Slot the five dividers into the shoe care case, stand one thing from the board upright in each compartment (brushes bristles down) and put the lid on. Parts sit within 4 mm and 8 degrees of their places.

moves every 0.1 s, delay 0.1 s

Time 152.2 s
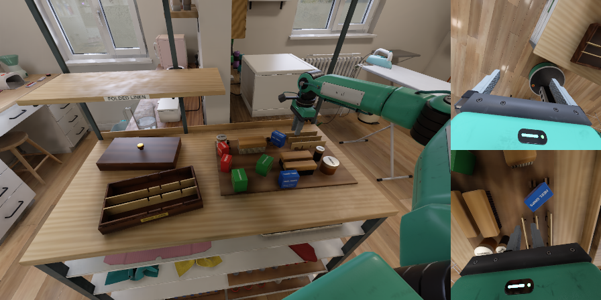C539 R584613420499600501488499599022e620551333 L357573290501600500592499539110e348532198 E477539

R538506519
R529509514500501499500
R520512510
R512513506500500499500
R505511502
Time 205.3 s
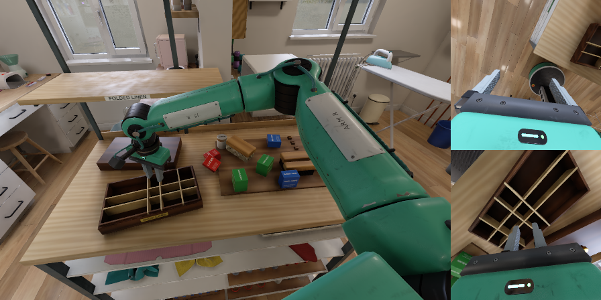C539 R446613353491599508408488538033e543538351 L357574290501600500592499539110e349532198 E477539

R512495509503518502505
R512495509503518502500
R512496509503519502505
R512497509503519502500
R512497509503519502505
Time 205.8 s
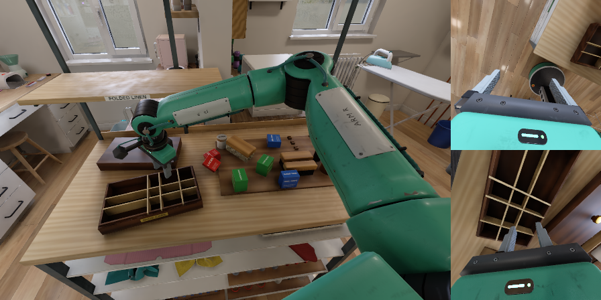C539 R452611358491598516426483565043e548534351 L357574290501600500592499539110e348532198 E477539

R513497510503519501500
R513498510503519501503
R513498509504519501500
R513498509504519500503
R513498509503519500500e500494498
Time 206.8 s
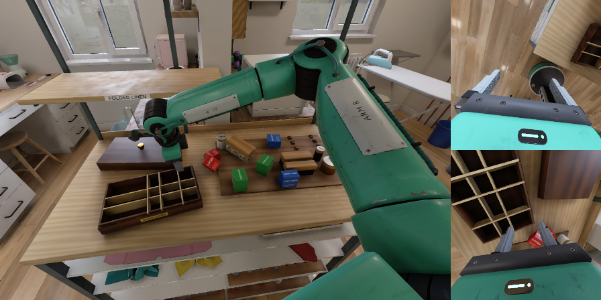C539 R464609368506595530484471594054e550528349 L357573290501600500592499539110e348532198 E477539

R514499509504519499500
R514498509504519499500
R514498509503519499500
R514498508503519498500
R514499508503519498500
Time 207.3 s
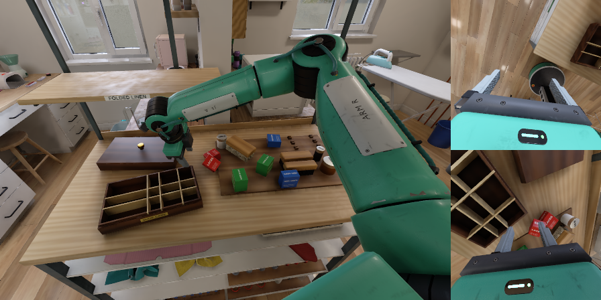C539 R470609373518593531516466593054e549528349 L357573290501600500592499539110e348532198 E477539

R514499508503518498500
R514498507502518498500
R513498506502517498500
R511499506502515498500
R510499506502512498500
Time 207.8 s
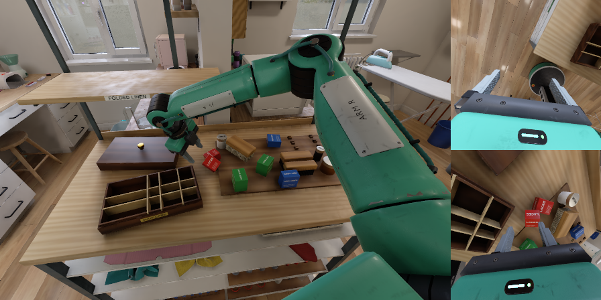C539 R477608377531591527543461581054e548528349 L357573290501600500592499539110e348532198 E477539

R510499506501510499500e497499499
R510499505501507499500
R507501503
R504503501500501500500
R503502500500501500500
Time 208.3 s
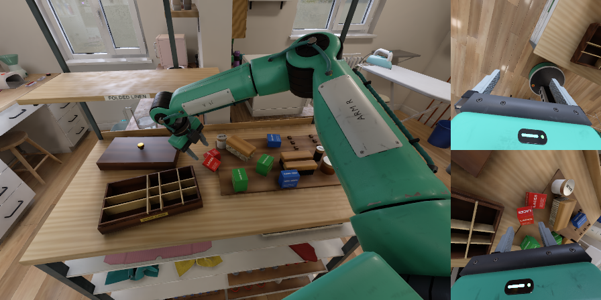C539 R480609380536590525552459574054e547527349 L357573290501600500592499539110e348532198 E477539

hold
R501499499
hold
hold
R503504501
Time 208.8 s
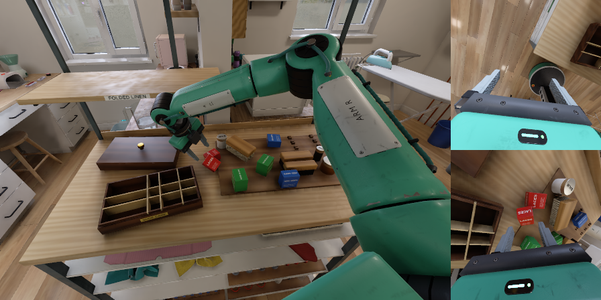C539 R481609380536590524553458574054e547528349 L357573290501600500592499539110e349532198 E477539

R504510503
R505515506500499500500
R505517507
R505519507
R506519506
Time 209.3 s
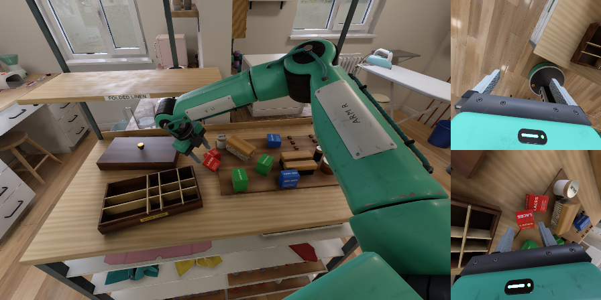C539 R482616383536590525552458574054e547532350 L357573290501600500592499539110e349532198 E477539

R506518507501499501500
R505517506
R504513504
R503508503
R502504501
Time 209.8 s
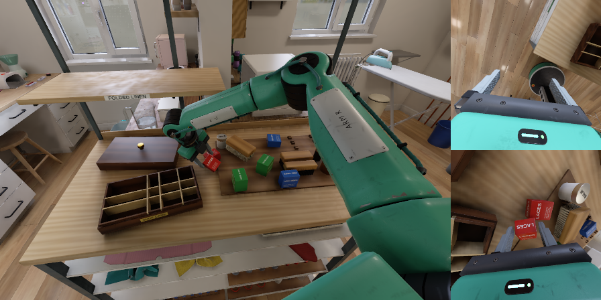C539 R484625386536590526552458575054e548537351 L357573290501600500592499539110e348532198 E477539

hold
hold
R501498499500500500482
hold
R501499500
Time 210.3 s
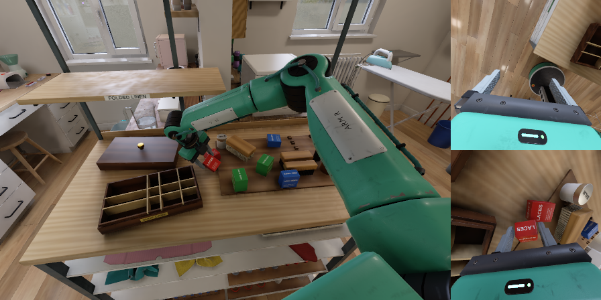C539 R484625386536590526552458575043e548537351 L357573290501600500592499539110e348532198 E477539

hold
hold
hold
R501495499500500500490
R501490499
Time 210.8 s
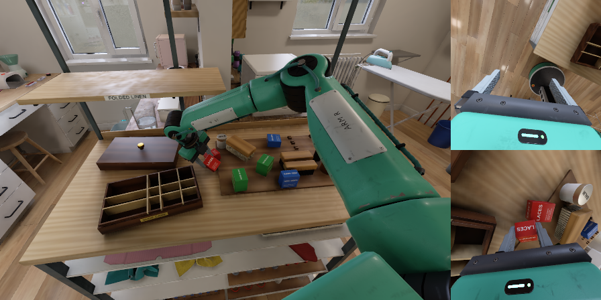C539 R484625386536590525552458575043e548537351 L357573290501600500592499539110e348532198 E477539

R501486499
R502485499
R502487500
R502490500
hold
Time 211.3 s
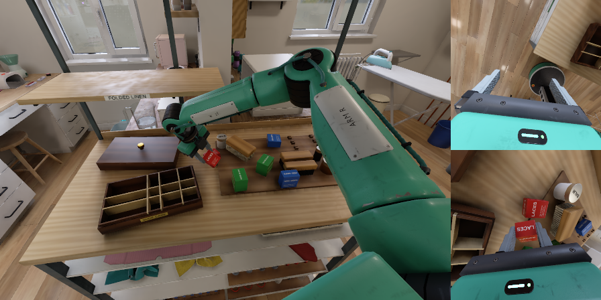C539 R484619386536590525552458575042e549534351 L357573290501600500592499539110e348532198 E477539

hold
hold
hold
R502493499
R502486497
R499480494501497503500
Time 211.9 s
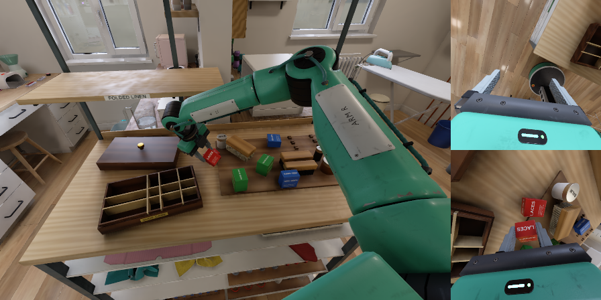C539 R484616386536590526552458575042e550532350 L357573290501600500592499539110e349532198 E477539

R495478490502494505500
R490482487502491509500
R487489484502488511500e515491498
R485493482502486513500
R484495481501486513500
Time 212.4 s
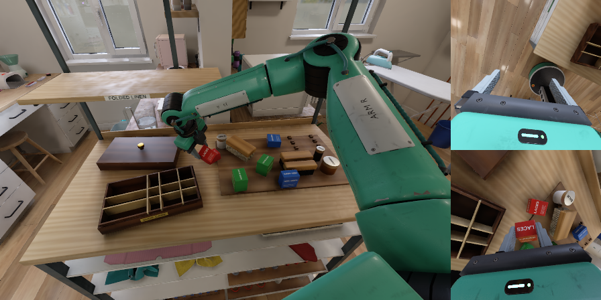C539 R478609379516593534544463582042e558527349 L357573290501600500592499539110e348532198 E477539

R484496481500486514500
R484497480500486514500
R484497479500486513500
R484497479499486513500
R484498479498486513500
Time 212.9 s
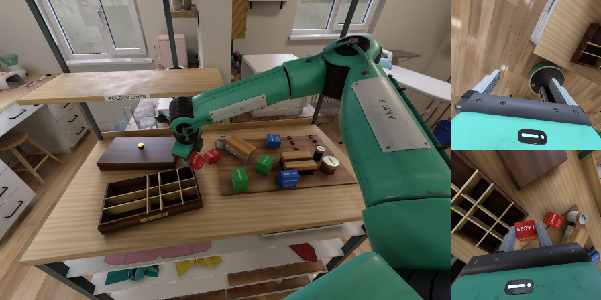C539 R469607369485593534530471591042e567529350 L357574290501600500592499539110e348532198 E477539

R484499479497486513500e515511502
R485499479497487513500e514512502
R485498478497486514500e514514502
R485498477496486513500
R485498477495486513500
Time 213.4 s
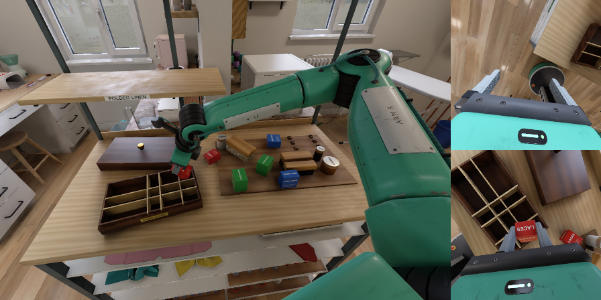C539 R461607358457588522511481598042e575535351 L357574290501600500592499539110e348532198 E477539

R485499477495486513500
R485499477495486513500
R485498477494486512500
R486498477494487512500
R487499478493487511500
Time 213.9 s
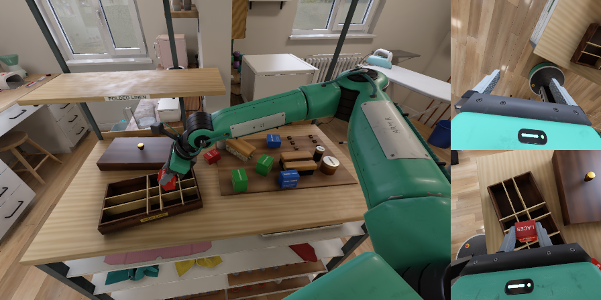C539 R452607347437577500490491599042e579546352 L357574290501600500592499539110e348532198 E477539

R488499478493487511500
R489499481494489510500e498521502
R491500483495491508500e498522502
R492504485496493505500e494519502
R494507487497495504500
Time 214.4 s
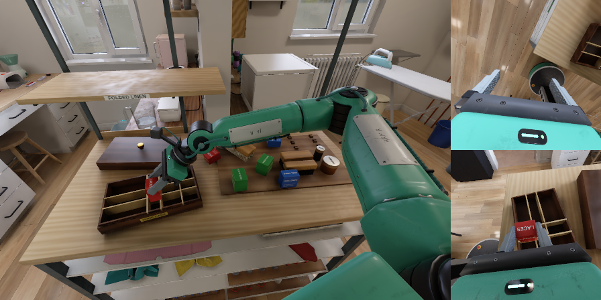C539 R446607337428567480472498596042e578556353 L357573290501600500592499539110e348531198 E477539

R497508492498497502500
R500506497
R501504499
R501502499
R501501499
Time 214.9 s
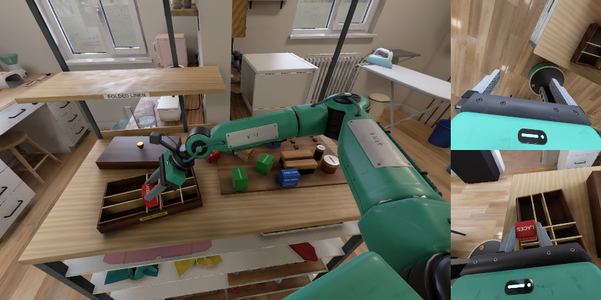C539 R445610335428565477469500595042e577558353 L357572290501600500592499539110e348531198 E477539

hold
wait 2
R502500500
R502502501500500501500
R502504501
R501504501
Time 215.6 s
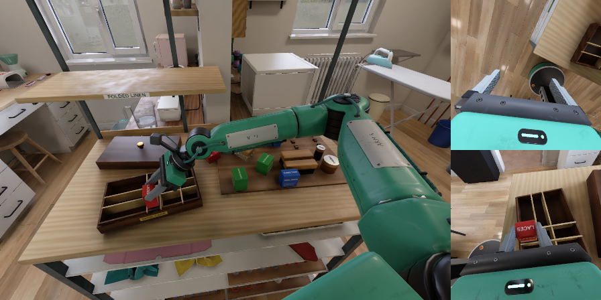C539 R445611336427565477469500595042e578560353 L357572290501600500592499539110e349531198 E477539

R501504500
R501504499
R501505499
R501505499
R502505499
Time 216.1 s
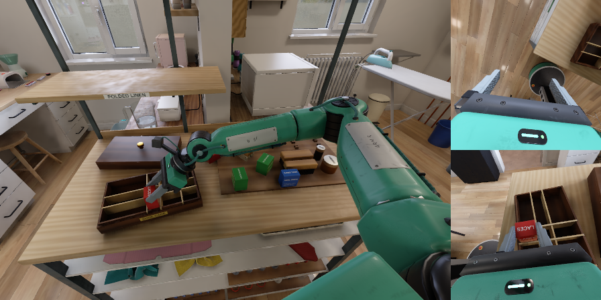C539 R445614336427564477469499595042e577561353 L357572290501600500592499539110e348531198 E477539

R502505499
R502505499
R501505499
R501504500
R501504500
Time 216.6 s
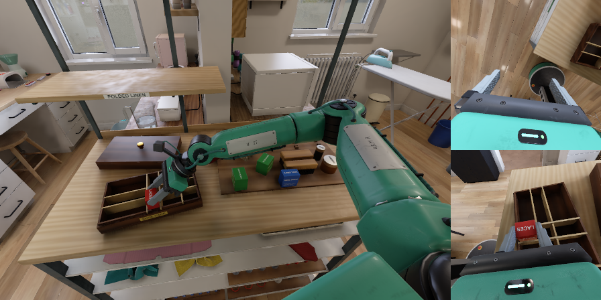C539 R445617336427564477469499595042e577563353 L357572290501600500592499539110e348531198 E477539

R501504499
R501505499
R501505499
R501505500
R501504500
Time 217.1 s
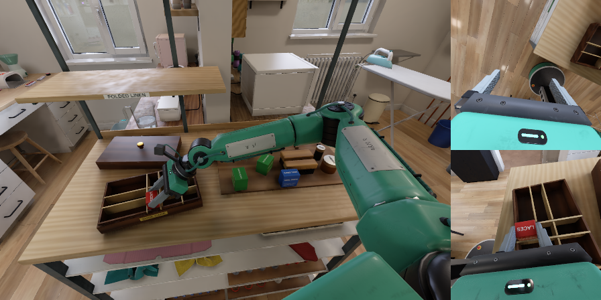C539 R445620336427564477469500595042e577565353 L357572290501600500592499539110e348531198 E477539

R501502499
R502500499
hold
hold
R501499499
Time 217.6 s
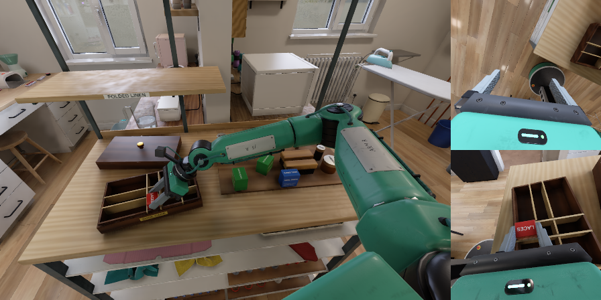C539 R445621336427564477469499595042e577565353 L357572290501600500592499539110e348531198 E477539

hold
R501499499501500500510
R501499499501500500508
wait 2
R502497499
R503491499499500500500
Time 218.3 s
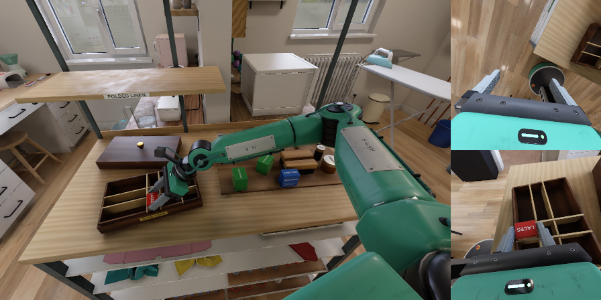C539 R445621336427565477469499595050e577564353 L357572290501600500592499539110e348531198 E477539

R504484500
R506479504501499497500
R509480510503499493500
R512485517505498488500
R515492521506497484500e489475501
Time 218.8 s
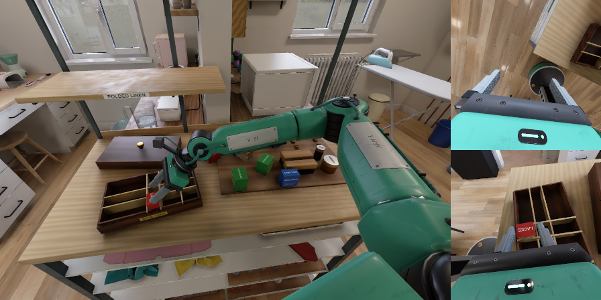C539 R448613339432570478468499595050e577557353 L357572290501600500592499539110e348531198 E477539

R516495523507496483500e485474501
R517496524508497482503
R518498525508497482500
R518498524508497483500
R518499525508497483500
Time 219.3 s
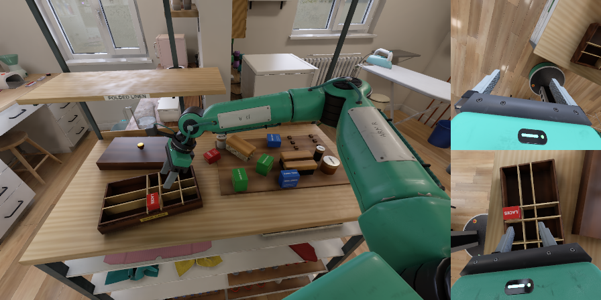C539 R456612351458590485462498593053e571546353 L357573290501600500592499539110e348532198 E477539

R518499525509497483503
R518500525509497483500
R518500524509496483500
R518500525509497483500
R518499525510497484500e479484496
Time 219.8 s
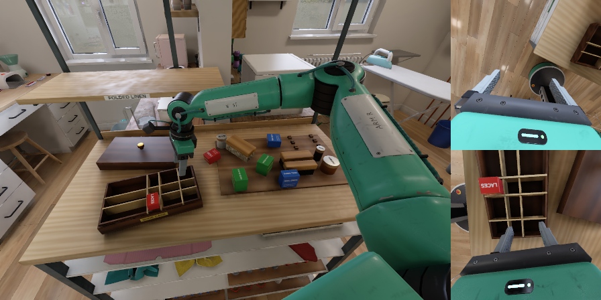C539 R465612364487599498456497590056e562538352 L357573290501600500592499539110e348531198 E477539

R518499525510497484500
R519499525511497484503
R518499525511497484500
R518501524511497484500
R518501524511497484500
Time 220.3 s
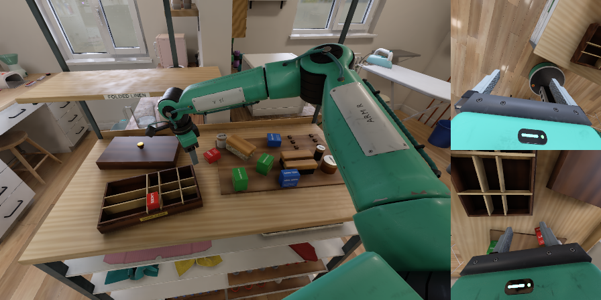C539 R474611378516597516450494587059e553531350 L357572290501600500592499539110e349531198 E477539

R517502525510497484500
R516503524510497485500
R515504522509498486500
R514505520508498488500
R512506517506498490500
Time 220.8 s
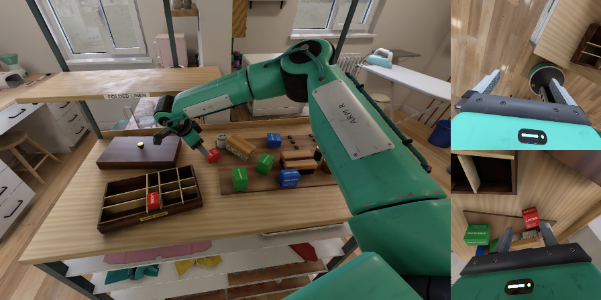C539 R481613390540586533445494583059e543530349 L357572290501600500592499539110e349531198 E477539

R509508515505498492500
R506509510503499495500e491513502
R504509505501500497500e497517504
R503506502e499515504
hold
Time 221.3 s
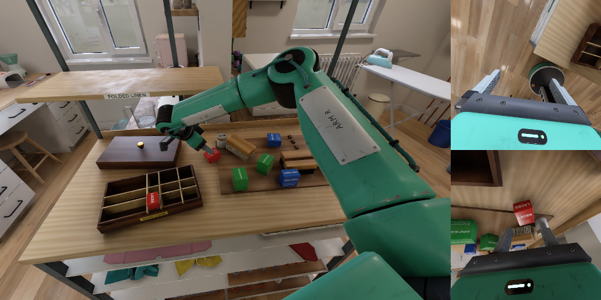C539 R484617396548579538443496582059e541536350 L357572290501600500592499539110e349531198 E477539

R501500499
hold
hold
hold
R501504500499499500500
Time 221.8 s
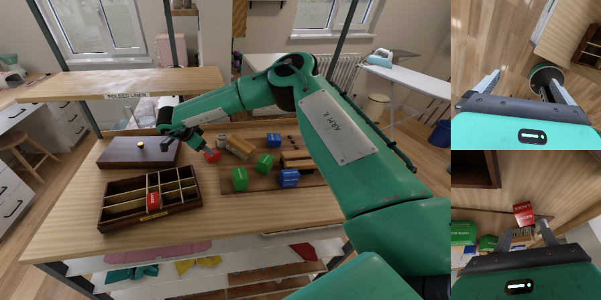C539 R484617396548579538443495582059e541536350 L357572290501600500592499539110e349531198 E477539

R501509499497499500500
R501516499493500499500
R501520499491500499500
R501522499493499499500
R501518499
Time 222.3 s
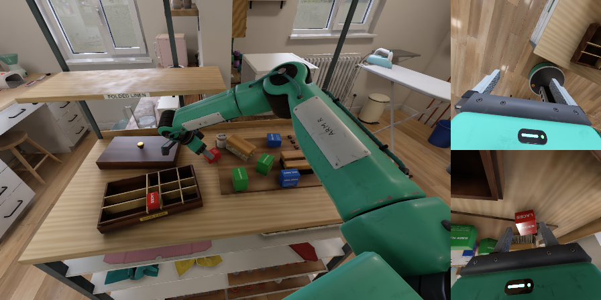C539 R484626396549582530442505581059e539542351 L357572290501600500592499539110e349531198 E477539

R501513499
R501508499
hold
hold
R501499500
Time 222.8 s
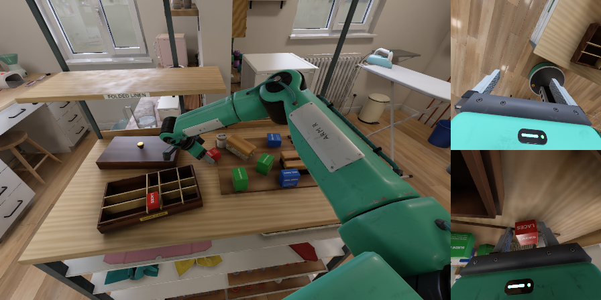C539 R484630396549582530441506581059e538545351 L357572290501600500592499539110e349531198 E477539

R501499500500500501477
hold
hold
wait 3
R502495499500500500490
R502490499
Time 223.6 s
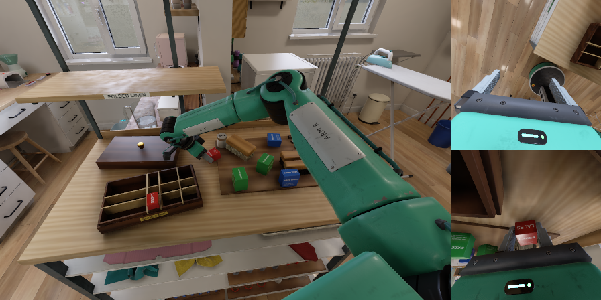C539 R484630396548582530441505581043e538545351 L357572290501600500592499539110e349531198 E477539

R501486499
R501485499
R501486500
R501490500
hold
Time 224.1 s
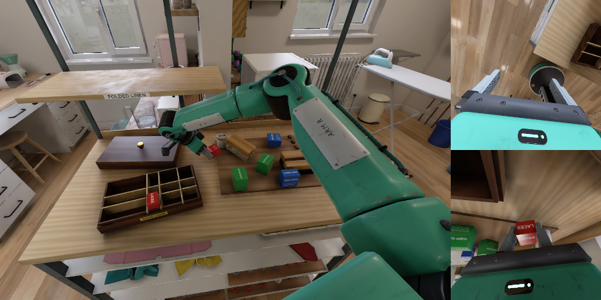C539 R484624396548582530441505581042e539541351 L357572290501600500592499539110e349531198 E477539

hold
R502499499
hold
R502498499501500500500
R502494497502500500500
R503489495503500501500
R503483492505502503500
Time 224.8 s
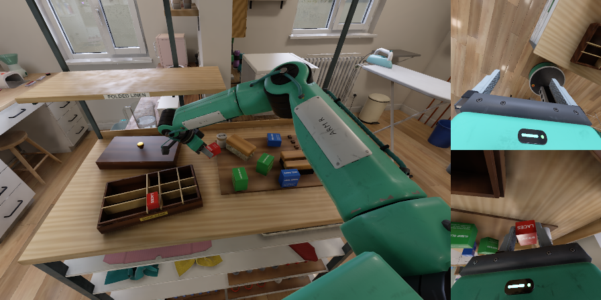C539 R484622395548582531441504581042e541539351 L357572290501600500592499539110e349531198 E477539

R502479488506504505500
R500482485504508509500
R499487484501511512500
R499491485499513514500
R498492485498513514500
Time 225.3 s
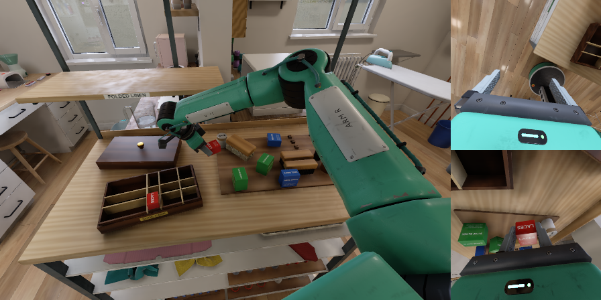C539 R484614389540586531452491587042e549534351 L357572290501600500592499539110e349531198 E477539

R497493485497512515500
R496493485496512515500
R496493487496512515500
R496494488496512514500
R495496489496512514500e517502500
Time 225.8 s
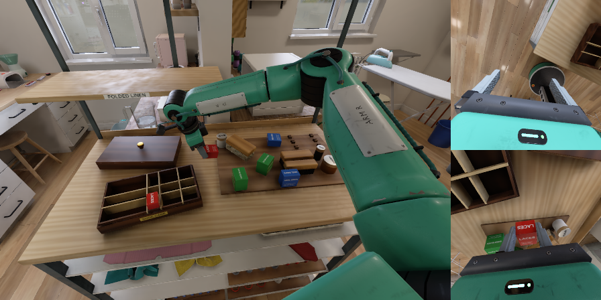C539 R482611382521596519476486596042e560534352 L357572290501600500592499539110e349531198 E477539

R495495489496512514500
R495495489497512515500
R495496489497512515500
R496496490497512514500
R495496491497512514500
